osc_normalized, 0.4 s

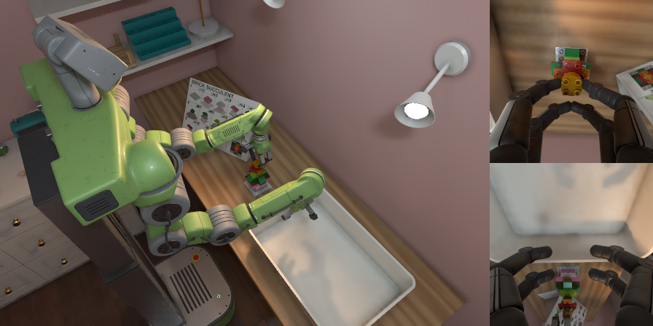R 498 -220 159, 0 27 -96, -100 0 0, 48, tips 18 -32 131, 18 32 131, -18 32 130, -18 -32 130. L 534 39 170, 0 1 -100, 1 100 1, 25, tips 18 20 146, 18 -20 146, -18 -5 141, -18 5 141. Base. Camera 39 -670 1195, 33 55 -77, 83 -55 -4

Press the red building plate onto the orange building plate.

[0.000, 0.000, 0.000, 0.000, 0.000, 0.000, 0.23, 0.000, 0.000, 0.000, 0.000, 0.000, 0.000, 0.000, 0.000, 0.000, 0.000, 0.000, 0.000, 0.004, 0.003, -0.010, 0.000, 0.000, 0.000, 0.84, 0.000, 0.000, 0.000, 0.000, 0.000, 0.000, 0.000, 0.000, 0.000, 0.000, 0.000, 0.000, 0.000, 0.000, 0.000]
